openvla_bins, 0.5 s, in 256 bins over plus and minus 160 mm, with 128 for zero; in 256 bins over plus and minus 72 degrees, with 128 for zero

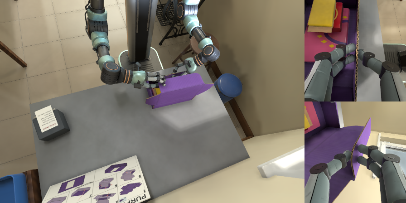R 43 -83 747, 92 14 37, 39 -42 -82, 9, tips 0 -14 146, 12 13 147, -12 10 145. L 132 -157 961, -72 39 58, -26 -92 29, 1, tips 0 11 145, 12 -6 146, -12 -7 146. Base. Camera 895, 11 -33 -94

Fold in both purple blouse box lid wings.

129 125 120 152 128 134 82 128 119 128 128 137 128 128 139 129 128 128 128 128 128 128 78 128 142 128 128 111 128 128 112 128 128 128 128
